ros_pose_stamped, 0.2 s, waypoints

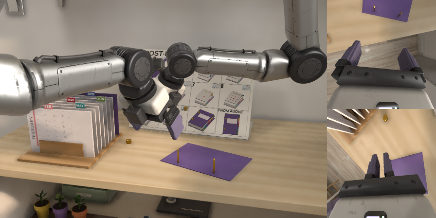R 259 4 895, 34 34 -88, 50 -85 -14, 13. L 60 45 926, 34 -40 -85, -77 -64 0, 94. Base. Camera -636 216 1184, 92 -25 -29, -26 -96 -1
right_pose: {position: {x: 0.2594, y: 0.0041, z: 0.8946}, orientation: {x: -0.939, y: -0.238, z: -0.214, w: 0.127}}
right_gripper: {position: 0.0133}
left_pose: {position: {x: 0.0601, y: 0.0455, z: 0.9265}, orientation: {x: 0.871, y: -0.407, z: 0.251, w: 0.115}}
left_gripper: {position: 0.0940}
base: {forward: 0.0000, left: 0.0000, turn_left: 0.000}

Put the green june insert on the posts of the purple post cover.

right_pose: {position: {x: 0.2806, y: 0.0179, z: 0.9106}, orientation: {x: -0.905, y: -0.280, z: -0.276, w: 0.162}}
left_pose: {position: {x: 0.0603, y: 0.0452, z: 0.9265}, orientation: {x: 0.871, y: -0.407, z: 0.250, w: 0.115}}
base: {forward: 0.0000, left: 0.0001, turn_left: 0.000}
